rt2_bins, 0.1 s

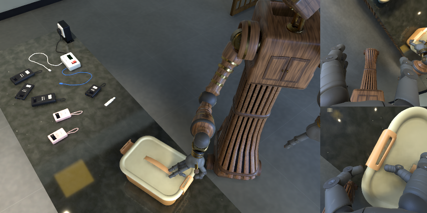R 661 -424 140, 35 -11 -93, 9 -98 16, 46, tips 0 -33 129, 23 102 129, 0 31 130, -23 102 129. L 686 -13 548, 0 0 -100, 0 -100 0, 126, tips 0 76 145, 23 -74 147, 0 -74 147, -23 -74 147. Camera 1371 -515 1502, -64 -7 -76, -13 99 3

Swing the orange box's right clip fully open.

0 128 128 128 128 128 128 162 128 128 128 128 128 128 128 128 128 128 128 128 128 128 128 128 128 128 0 128 128 128 128 128 128 128 128 128 128 128 128
